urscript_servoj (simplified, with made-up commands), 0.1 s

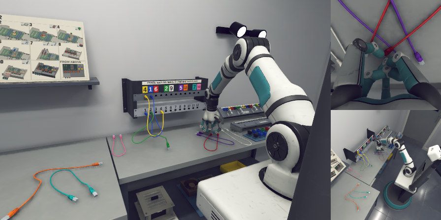R joints 20 45 82 -6 50 -39, 657 -240 881, 3 -10 -99, 92 39 -1, 22, tips 0 -19 132, -14 5 115, 11 16 133, -11 16 132, 20 7 90. Torso joints 654. Base. Camera -142 447 1308, 87 -40 -27, -41 -91 2
servoj([0.3518, 0.7855, 1.4250, -0.1045, 0.8659, -0.6883])
rq_move(219)
set_thumb([0.000, -0.019, 0.132])
set_index([-0.014, 0.005, 0.115])
set_middle([0.011, 0.016, 0.133])
set_ring([-0.011, 0.016, 0.132])
set_little([0.020, 0.007, 0.090])
set_torso([0.654])
set_base([0.000, 0.000, 0.0000])

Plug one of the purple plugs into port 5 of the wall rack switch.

servoj([0.3520, 0.7998, 1.4256, -0.1075, 0.8488, -0.6865])
rq_move(220)
set_thumb([0.000, -0.019, 0.133])
set_index([-0.018, 0.006, 0.108])
set_middle([0.011, 0.015, 0.133])
set_ring([-0.011, 0.015, 0.132])
set_little([0.020, 0.007, 0.093])
